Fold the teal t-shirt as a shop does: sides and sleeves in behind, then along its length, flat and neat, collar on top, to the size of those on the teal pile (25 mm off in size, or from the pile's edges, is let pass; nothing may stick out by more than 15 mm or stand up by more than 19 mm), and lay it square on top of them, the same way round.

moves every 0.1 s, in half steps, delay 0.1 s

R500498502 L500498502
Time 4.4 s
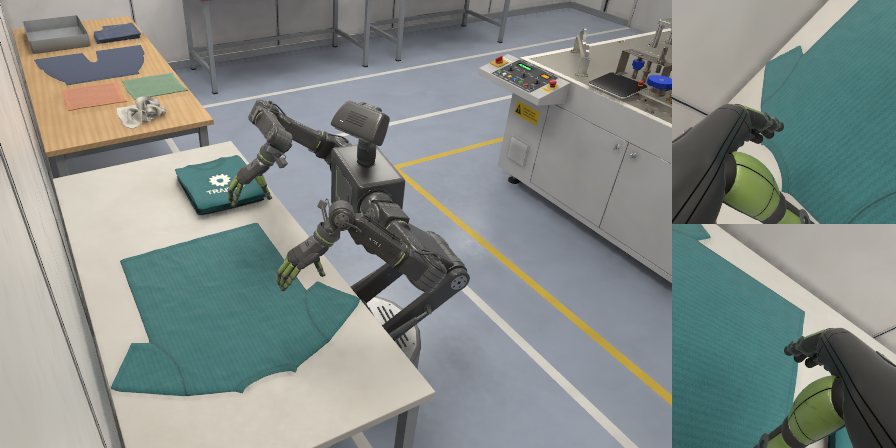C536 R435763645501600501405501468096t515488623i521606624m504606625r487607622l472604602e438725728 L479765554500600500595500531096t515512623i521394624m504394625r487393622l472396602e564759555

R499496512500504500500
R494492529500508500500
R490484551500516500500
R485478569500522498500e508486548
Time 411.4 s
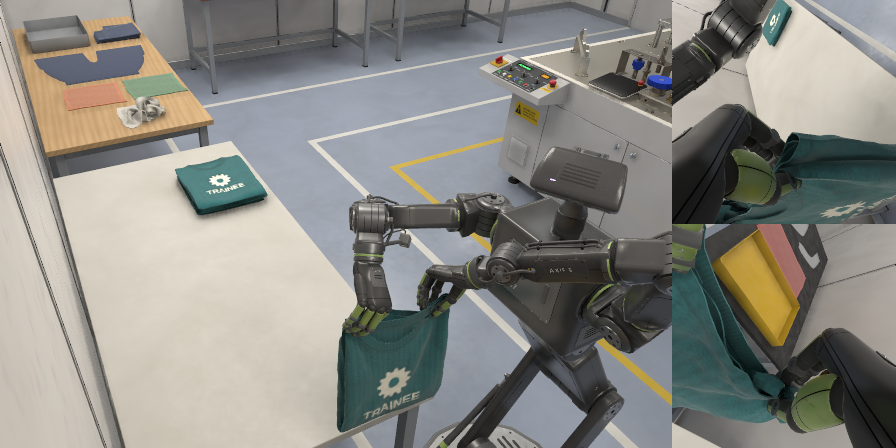C536 R515717458461591484546504411002t515535625i522552626m505551628r487547622l472549609e524710549 L554720478461591484547505412002t515465626i522446626m504449626r487453622l472451609e640645427

hold
hold
hold
hold
B500499500
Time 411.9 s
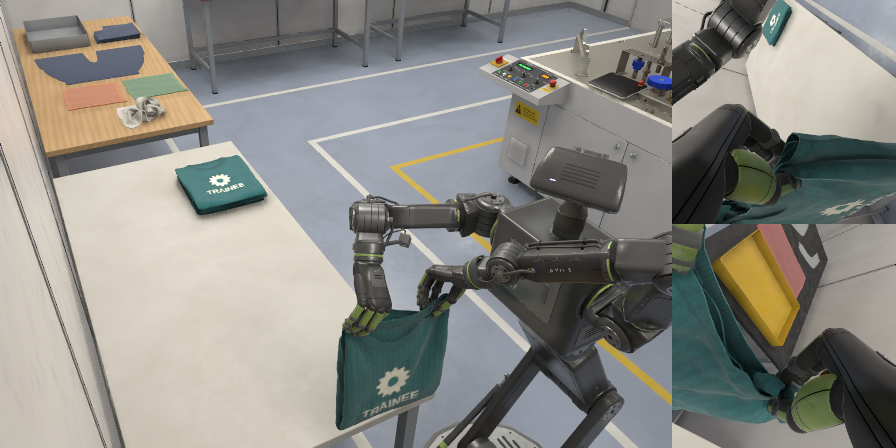C536 R515717458461591484546504411002t515535625i522552626m505551628r487547622l472549609e524710549 L554720478461591484547505412002t515465626i522446626m504449626r487453622l472451609e640645427

B500496500
B500492500
B500488500
R500498506500500500500 B500484500
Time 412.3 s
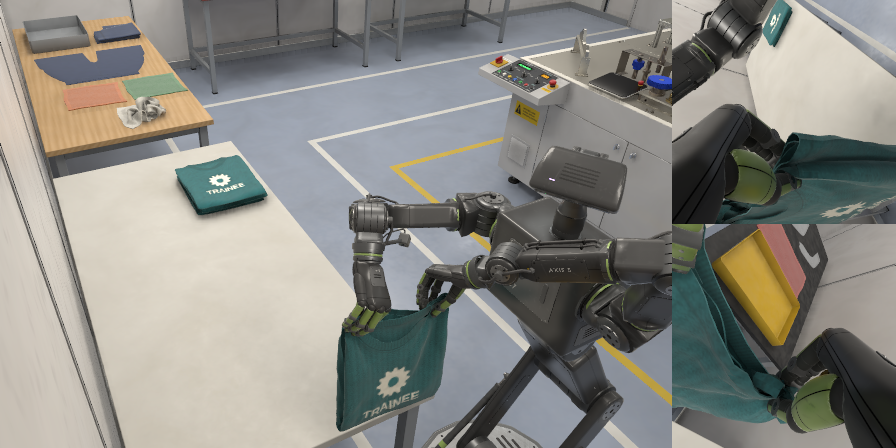C536 R514717459461591484546504411002t515535625i522552626m505551628r487547622l472549609e523710550 L553720479461591485547505412002t515465626i522446626m504449626r487453622l472451609e639645428

B500480500
B500476500
B500473500
R502496504 B500469500
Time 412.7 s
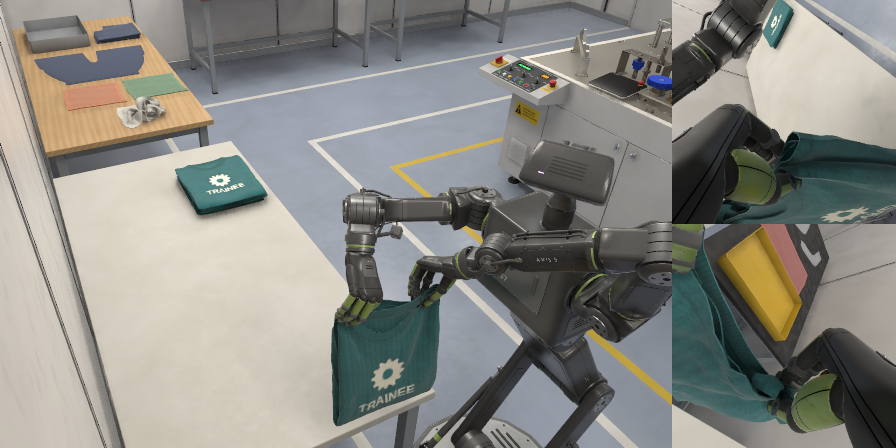C536 R510717467461591484546505411002t515535625i522552626m505551628r487547622l472549609e519710558 L549720487461591485547505412002t515465626i522446626m504449626r487453622l472451609e635645436

B500465500
B500461500
B499458500
B499455499
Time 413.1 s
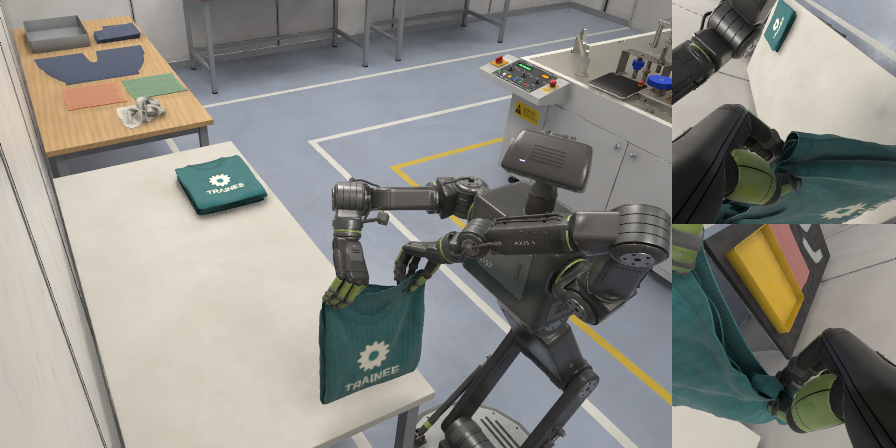C536 R503717480461591485546505411002t515535625i522552626m505551628r487547622l472549609e512710571 L542720500461591485547505412002t515465626i522446626m504449626r487453622l472451609e628645449

B500453499
B500450500
B500447500
B500444500
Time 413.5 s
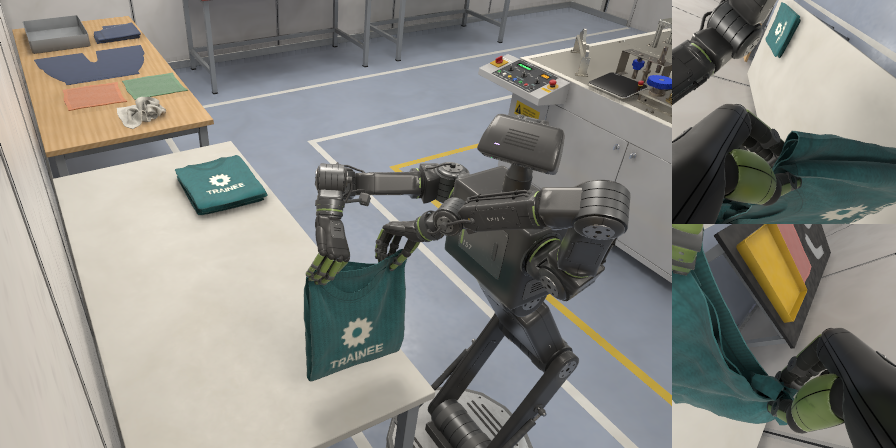C536 R494717499461591484546505411002t515535625i522552626m505551628r487547622l472549609e503710590 L532720519461591485546505412002t515465626i522446626m504449626r487453622l472451609e618645468

B500442500
B500440500
B500439499
B500437499
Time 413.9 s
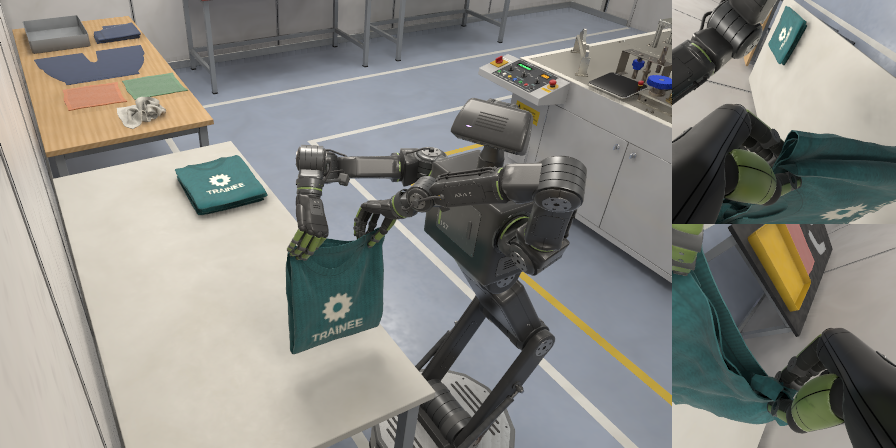C536 R482717521461591484546505411002t515535625i522552626m505551628r487547622l472549609e491710612 L520720541461591485546505412002t515465626i522446626m504449626r487453622l472451609e606645490

B499435500
B499435500
B500434500
B500433500
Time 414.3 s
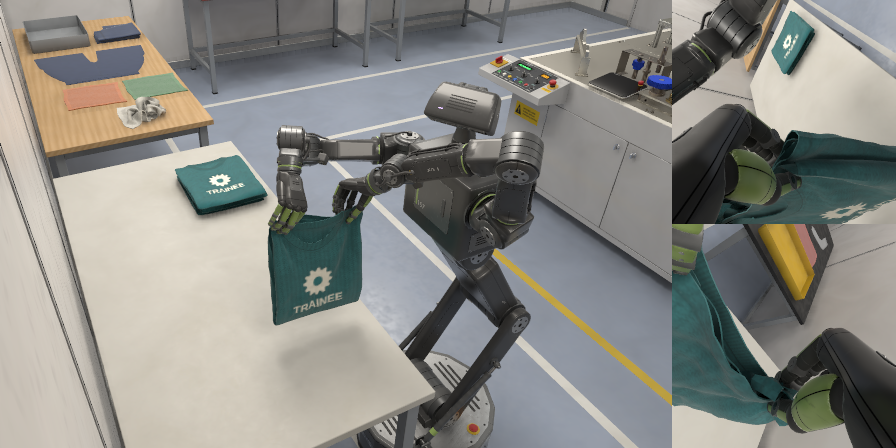C536 R468717547461591484546505411002t515535625i522552626m505551628r487547622l472549609e478710638 L507720567461591485546505412002t515465626i522446626m504449626r487453622l472451609e593645515

B500433500
R500498502 B500433499
B500432499
B499433500
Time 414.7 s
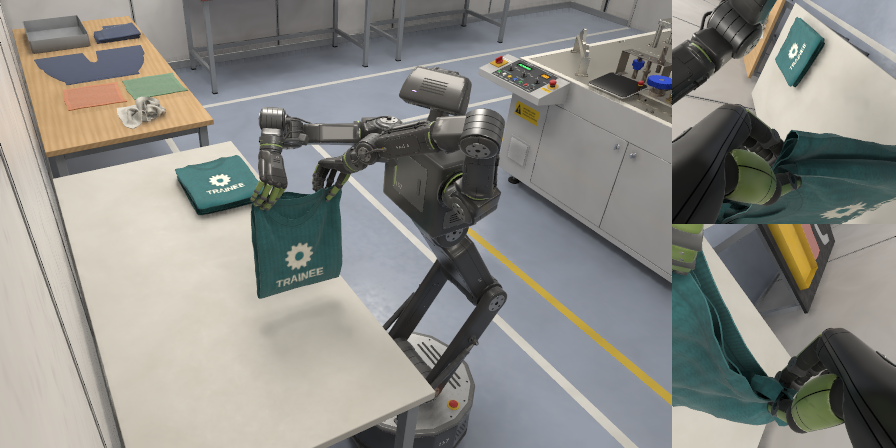C536 R454717573461591485546505411002t515535625i522552626m505551628r487547622l472549609e464710664 L493720593461591485546505411002t515465626i522446626m504449626r487453622l472451609e579645541

B499435500
L504496500 B500435500
B500436500
B500438500
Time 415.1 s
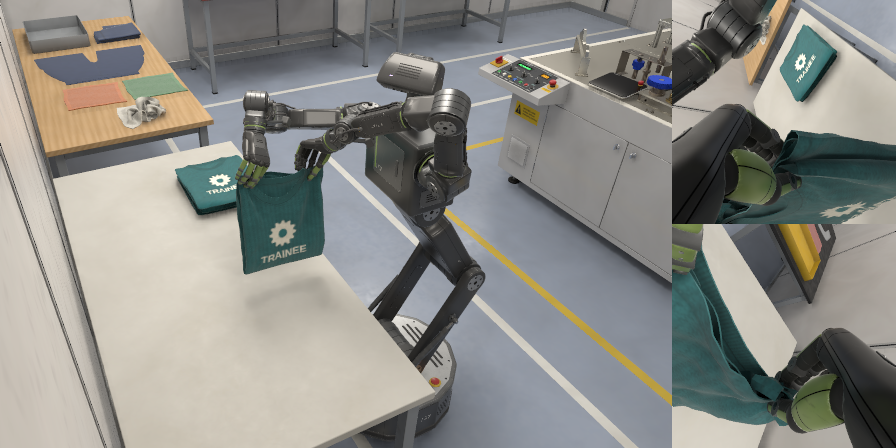C536 R441717600461591484546504411002t515535625i522552626m505551628r487547622l472549609e451710690 L480720620461591484546505411002t515465626i522446626m504449626r487453622l472451609e566645568

B500440499
B500441499
B500443500
B500445500
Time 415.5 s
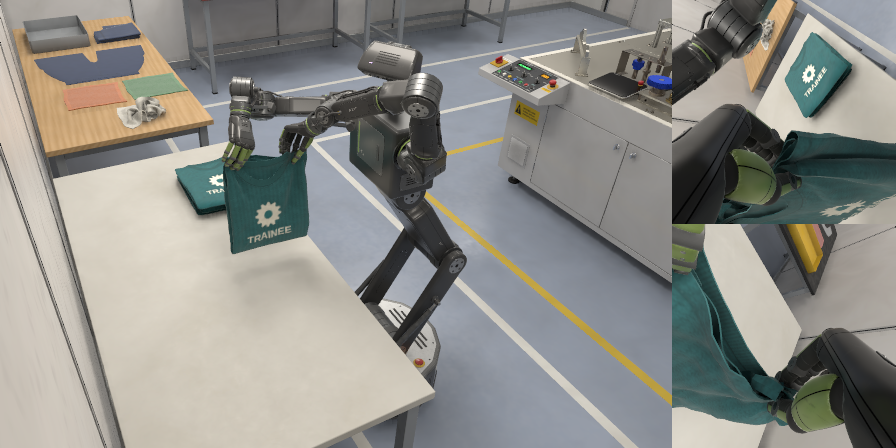C536 R428717623461591485546504411002t515535625i522552626m505551628r487547622l472549609e438710714 L467720643461591485546505411002t515465626i522446626m504449626r487453622l472451609e553645591

B499447500
B499451500
B500454500
B500457500
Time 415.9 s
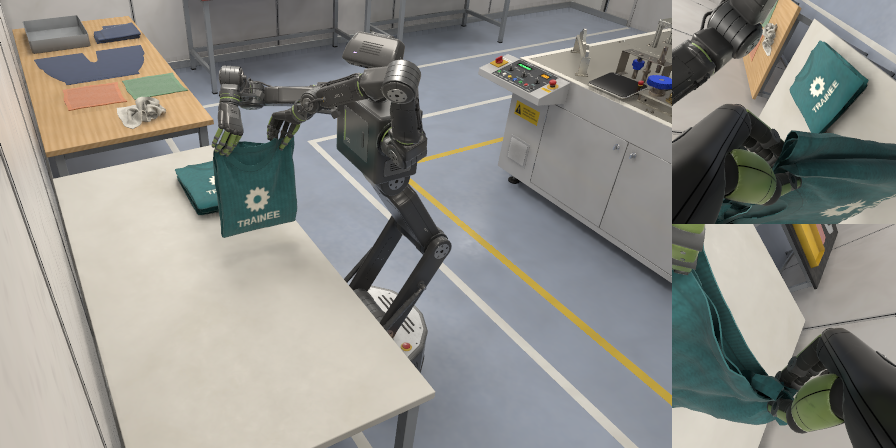C536 R418717645461591484546504411002t515535625i522552626m505551628r487547622l472549609e428710735 L457720664461591485546505411002t515465626i522446626m504449626r487453622l472451609e543645612

B500460500
B500463500
B500466500
B500470500
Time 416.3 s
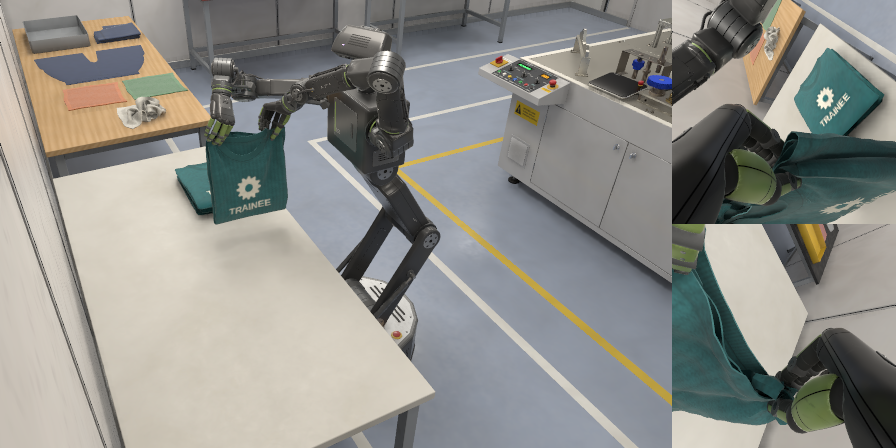C536 R409717660461591485546504411002t515535625i522552626m505551628r487547622l472549609e419710751 L448720680461591485546505411002t515465626i522446626m504449626r487453622l472451609e534645628

B500474499
B500478499
B500482500
B500486501
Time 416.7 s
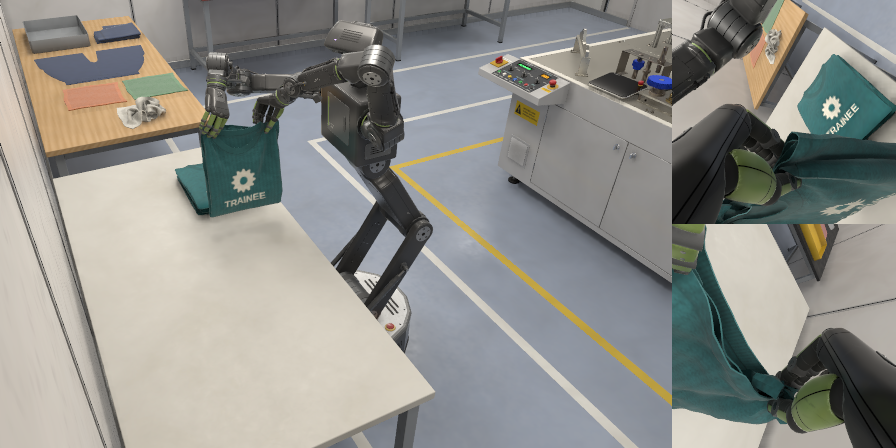C536 R404717671461591484546504411002t515535625i522552626m505551628r487547622l472549609e414710762 L443720691461591485546505411002t515465626i522446626m504449626r487453622l472451609e529645638

B500490500
B500494500
hold
hold
